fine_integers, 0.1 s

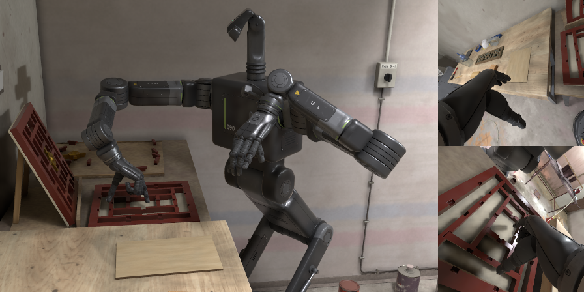R 451 -122 892, 14 1 -99, -83 54 -11, 71, tips 15 -12 123, 15 106 124, 6 43 77, -10 41 66, -21 39 60. L 339 255 1081, 0 0 -100, -100 0 0, 96, tips 15 12 123, 21 -106 124, 4 -106 125, -13 -107 122, -28 -104 102. Base. Camera 1240 1021 1497, -69 -66 -30, -70 72 2
45133,-12193,89242,-14420,26410,-884,7118,1474,-1163,12317,1519,10569,12357,589,4341,7694,-976,4061,6636,-2116,3889,5969,33862,25502,108061,22210,-22201,-27,9600,1504,1199,12308,2111,-10567,12423,402,-10620,12530,-1255,-10691,12154,-2815,-10437,10222,0,0,0

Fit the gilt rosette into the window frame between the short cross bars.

45131,-12190,89240,-14421,26409,-883,7150,1480,-1222,12322,1568,10567,12362,603,4351,7424,-981,4065,6577,-2090,3882,5974,33862,25513,108053,22219,-22210,-28,9600,1503,1194,12310,2112,-10562,12425,402,-10616,12531,-1257,-10692,12153,-2816,-10435,10224,12,-1,1
